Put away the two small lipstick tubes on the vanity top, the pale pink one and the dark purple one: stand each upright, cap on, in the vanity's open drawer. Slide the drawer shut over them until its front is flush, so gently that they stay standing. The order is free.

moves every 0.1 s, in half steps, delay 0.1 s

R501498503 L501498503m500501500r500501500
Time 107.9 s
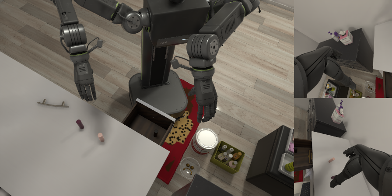C561 R453668355500600500524500403081t513490603i518589604m503590605r489590602l476588586e423624449 L545649326501600500476500597081t513510603i518411604m503410605r489410602l476412586e586610410

R503504499500502500500t500506501i500494501m500494500r500494500l500496502 L501506509499502502500t500494501i500506501m500506500r500506500l500504502
R502514494501504498500t500511501i500489501m500488500r500488500l500491504 L499518516497504503500t500489501i500511501m500512500r500512500l500509504e525498500
R501530484500510494500t500511501i500487501m500488500r500488500 L498540531492510506500t500489501i500513501m500512500r500512500e556496503
R503544473501516492500t500512500i500489500m500488500r500489500 L494564549487516508500t500488500i500511500m500512500r500512500e576494507
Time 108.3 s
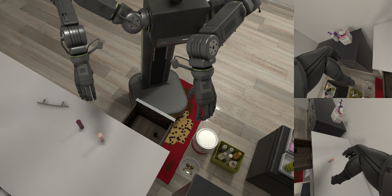C561 R453670355501600500523500403071t513497605i518580606m503581605r490581602l476582589e423624448 L545650327500600499478501597071t513503605i518420606m503419605r490419602l476418589e588610410

R502558465501520490500t500511500i500489500m500488500r500489500l501493502 L488586566483524511500t500488500i500511500m500512500r500512500l501507503
R502564463501522490500i500497500m500498500r500494500l501493502 L486602578482528515500t500488500i500511500m500512500r500512500l501511502
R500566462500524487500t502530495i500485499m500492499r500495500l500492502 L485612586483530517500t500488500i500511500m500512500r500512500l500516502e578510506
R500568462500524487500t500503500i500498500m500497500l500495501 L484618590485532518500t500499500i500501500m500501500r500505500l500509500e584536489
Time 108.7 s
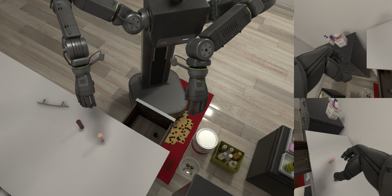C561 R454679349507600501512500401049t513510605i518570606m503571605r490570602l477574591e422624442 L543665336493599489490510599043t513489605i518433606m503433605r490433602l477429592e600608412

R503568461500524487500t501520496i500487498m500490499 L484620590485534518500t501482497i500509499m500504499r500505500l500506500e580552477
R504568459500524487500t499488501i500505500m500500501 L484618588485534520500t500499500i500504500m500503500l500500499
R503566461498524489500i500504500m500501500 L484618588486536521500t500497500m500505500l500502500
R500566462498524489500 L482618587486536521500t501484496i500510498m500506499
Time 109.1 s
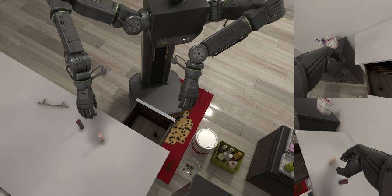C561 R454691341514599500498501400030t513521603i518563605m503565605r490569602l477570592e422626434 L540685350480596483507519598027t513479604i518441605m503439605r490439602l477436592e613614410

R502566463498524489500 L483618585488536523500t504464484i499520493m500510496l500502500
R500568462498524489500m500501500 L483618585488536523500t500503500i500498500m500499500
R503556467497520490500 L484604577490532522500m500497501e567660470
R501538479498514493500 L484582564492528518500e577696491
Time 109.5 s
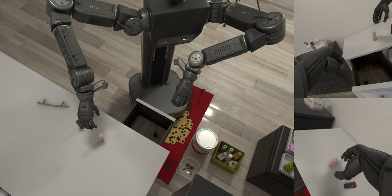C561 R454702335521598497484500401043t512511604i518567605m503567605r490569602l477570592e421631425 L537704364465592482524527593007t514465600i517448604m503444604r490440602l477438592e623632403

R502522488498508495500 L486564552493522514500t499510502m500498501e581758524
R502514494499506497500 L491556544494518513500e570800567
R501510496 L498558537494516511500e540814611
R501506498 L503568535494516511500e504790647
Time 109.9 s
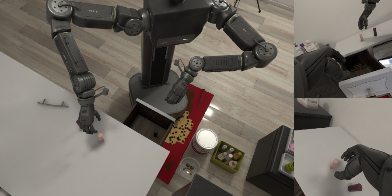C561 R454706332523597495479500402044t512511604i518567605m503568605r490569602l477570592e420636422 L533715373455588484533533588028t513481604i518441605m503440605r490440602l477438592e636670404

R500502500498502499500 L503580535494518513500e485734660
L500590538491518514500e479668652
L493606538490522516500e479616633
R501498503500500500500 L488620536492522516500e478582611
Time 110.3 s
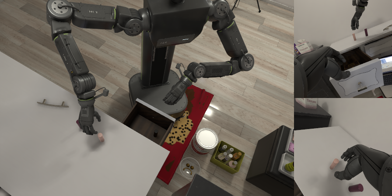C561 R454707332524597494478500402044t512511604i518567605m503568605r490569602l477570592e419638421 L533728379447584487540538583028t513481604i518440605m503440605r490440602l477438592e636711427

L484628528492522516500e473564590
L485620518493518514500e475544559
L488594511494512511500e481524529
L494564506495508507500
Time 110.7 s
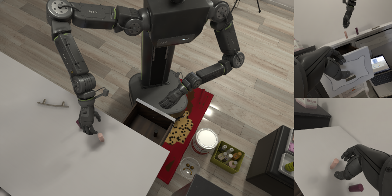C561 R454707332524597495478500402044t512511604i518567605m503568605r490569602l477570592e419638421 L530746383440579490546544577028t513481604i518440605m503440605r490440602l477438592e632723443

L497536503
hold
L499504502
hold
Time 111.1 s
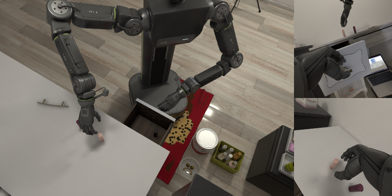C561 R454707332524597495478500402044t512511604i518567605m503568605r490569602l477570592e419638421 L529754383437577491547547574028t513481604i518440605m503440605r490440602l477438592e631724444

hold
hold
hold
hold
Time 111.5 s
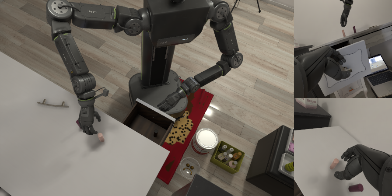C561 R454707332524597495478500402044t512511604i518567605m503568605r490569602l477570592e419638421 L529754383437577491547547574028t513481604i518440605m503440605r490440602l477438592e631724444

R503496503 L501498503
hold
hold
hold
Rt500501500
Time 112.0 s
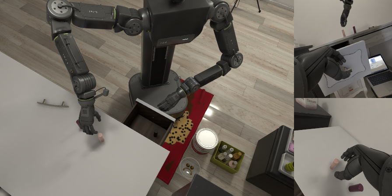C561 R454707332524597495478500402044t512511604i518567605m503568605r490569602l477570592e419637421 L529754384437577491547547574028t513481604i518440605m503440605r490440602l477438592e631724444

R504504495t500502500i500499500r500497500l500497500
R506512487t501507500i500497500m500498500
R513526475t500501500i500499500m500499500r500497500
R516538465t500505500i500497500m500498500 L502498501
R515546469t500499500i500499500m500498500e492594470
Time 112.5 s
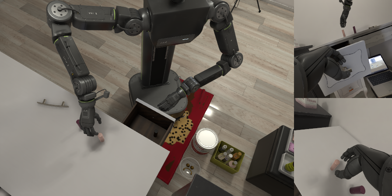C561 R455709330524597495478500402038t513515604i518565605m503567605r490566602l477567592e419641419 L529754384437577491547547574028t513481604i518440605m503440605r490440602l477438592e631724444

R507548479t500501500i500497500m500497500r500497500l500498500e491598484
R503544491499500502500t500504500i500495500m500495500r500495500l500496500e494582492
R501534498t500504500m500495500r500495500l500496500e496572501
R499522502i500495500m500495500r500495500l500496500e497548503
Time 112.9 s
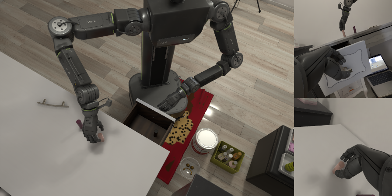C561 R457717325524597495478500402034t513516604i518562605m503563605r490563602l477565592e417657415 L529754383437577491547547574028t513481604i518440605m503440605r490440602l477438592e631724444

Rt500503500i500495500m500495500r500495500l500496500
Rt500503500i500495500m500495500r500495500l500495500
Rt500503500i500495500m500495500r500494500l500495500
Rt500504500i500495500m500495500r500494500l500495500
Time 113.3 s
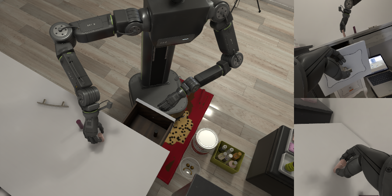C561 R457720325523597495478500402023t513521604i518556605m503557605r490557602l477560592e417662416 L529754383437577491547547574028t513481604i518440605m503440605r490440602l477438592e631724444

Rt500504500i500495500m500495500r500494500l500495500
Rt500504500i500495500m500495500r500494500l500495500
Rt500504500i500494500m500495500r500494500l500494500
Rt500502500i500499500m500499500l500493500
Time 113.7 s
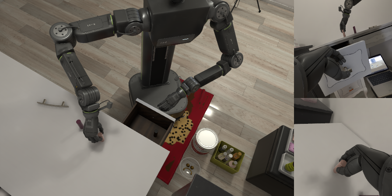C561 R457720325523597495479500402015t513524604i518551606m503552605r490550602l477555592e417662416 L529754383437577491547547574028t513481604i518440605m503440605r490440602l477438592e631724444

Rt500507498i500497499m500499499
R503492503t501512496i500496497m500498498
R505484504
R509470505t500511497i499493498m500495498r500498500l500498500
